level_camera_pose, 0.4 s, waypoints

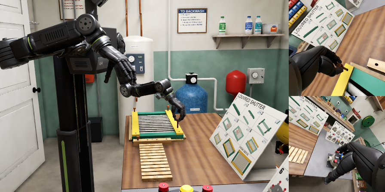R -84 127 817, 0 100 0, 94 0 -33, 81, tips 13 -10 103, 18 89 104, 3 90 105, -11 90 102, -24 88 86. L 176 420 1307, -1 100 -1, -88 0 47, 10, tips 13 -26 105, 20 -48 106, 6 -49 106, -9 -35 48, -18 -35 43. Base. Camera 539, 0 21 98, 100 2 0
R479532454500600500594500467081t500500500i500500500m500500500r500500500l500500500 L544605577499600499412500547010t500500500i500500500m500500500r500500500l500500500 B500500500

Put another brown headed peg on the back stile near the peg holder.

L546607578500600500411500545000t500490498i499505498m499505498 B499500500
